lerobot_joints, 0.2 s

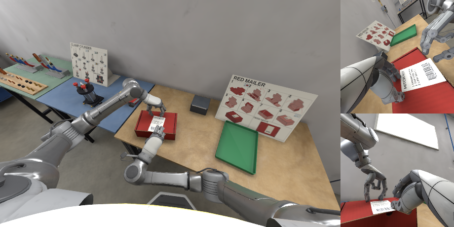R joints 26 -5 -86 78 -67 -112 127, 466 119 115, 89 0 -46, 37 -58 72, 18, tips 16 34 134, 25 67 135, 7 68 135, -11 43 72. L joints 36 41 -36 106 76 -73 -32, 593 144 96, 0 -1 -100, -15 99 -1, 38, tips 14 -22 135, 26 -76 135, 7 -76 135, -11 -44 72. Torso joints 777. Base. Head 6 50. Camera 129 10 671, 64 7 -77, 11 -99 0
{"right_j1.pos": 26.4, "right_j2.pos": -4.9, "right_j3.pos": -86.1, "right_j4.pos": 78.0, "right_j5.pos": -66.7, "right_j6.pos": -112.0, "right_j7.pos": 126.8, "right_grip.pos": 17, "right_thumb_x.pos": 15.7, "right_thumb_y.pos": 33.5, "right_thumb_z.pos": 134.4, "right_index_x.pos": 25.4, "right_index_y.pos": 67.4, "right_index_z.pos": 135.5, "right_middle_x.pos": 6.8, "right_middle_y.pos": 67.9, "right_middle_z.pos": 135.1, "right_ring_x.pos": -10.9, "right_ring_y.pos": 43.4, "right_ring_z.pos": 71.6, "left_j1.pos": 35.9, "left_j2.pos": 40.9, "left_j3.pos": -35.6, "left_j4.pos": 106.0, "left_j5.pos": 75.8, "left_j6.pos": -73.5, "left_j7.pos": -31.6, "left_grip.pos": 37, "left_thumb_x.pos": 13.8, "left_thumb_y.pos": -21.7, "left_thumb_z.pos": 134.7, "left_index_x.pos": 25.8, "left_index_y.pos": -76.0, "left_index_z.pos": 135.3, "left_middle_x.pos": 6.6, "left_middle_y.pos": -76.0, "left_middle_z.pos": 135.4, "left_ring_x.pos": -10.5, "left_ring_y.pos": -43.5, "left_ring_z.pos": 71.5, "t1.pos": 776.7, "forward.pos": 0.0, "left.pos": 0.0, "turn_left.pos": 0.0, "pan.pos": 6.1, "tilt.pos": 49.9}

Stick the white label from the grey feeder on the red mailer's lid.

{"right_j1.pos": 26.7, "right_j2.pos": -2.5, "right_j3.pos": -87.9, "right_j4.pos": 82.9, "right_j5.pos": -65.8, "right_j6.pos": -110.7, "right_j7.pos": 119.5, "right_grip.pos": 17, "right_thumb_x.pos": 16.0, "right_thumb_y.pos": 33.7, "right_thumb_z.pos": 134.4, "right_index_x.pos": 25.7, "right_index_y.pos": 67.3, "right_index_z.pos": 135.8, "right_middle_x.pos": 7.0, "right_middle_y.pos": 68.2, "right_middle_z.pos": 135.5, "right_ring_x.pos": -10.9, "right_ring_y.pos": 44.1, "right_ring_z.pos": 71.5, "left_j1.pos": 35.8, "left_j2.pos": 41.8, "left_j3.pos": -34.8, "left_j4.pos": 106.3, "left_j5.pos": 77.0, "left_j6.pos": -73.6, "left_j7.pos": -32.5, "left_grip.pos": 38, "left_thumb_x.pos": 13.7, "left_thumb_y.pos": -20.5, "left_thumb_z.pos": 134.7, "left_index_x.pos": 25.6, "left_index_y.pos": -75.9, "left_index_z.pos": 135.7, "left_middle_x.pos": 6.6, "left_middle_y.pos": -76.1, "left_middle_z.pos": 135.5, "left_ring_x.pos": -10.5, "left_ring_y.pos": -43.5, "left_ring_z.pos": 71.8, "t1.pos": 776.3, "forward.pos": 0.0, "left.pos": 0.0, "turn_left.pos": 0.0, "pan.pos": 6.0, "tilt.pos": 49.9}
